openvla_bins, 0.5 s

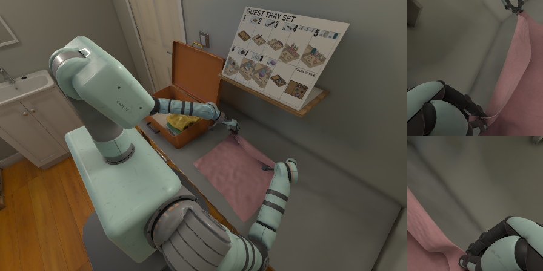R 377 159 847, 20 56 80, 63 -70 34, 0, tips 19 38 103, 18 47 106, 4 40 103. L 170 -16 1038, 30 66 69, -95 17 25, 0, tips 14 -41 102, 20 -49 106, 3 -44 104. Base. Camera 836, -7 -69 -72

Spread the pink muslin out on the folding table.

93 139 99 107 117 142 0 128 129 128 128 126 128 128 128 128 93 139 99 133 140 167 0 129 122 122 128 133 124 128 130 126 128 128 128
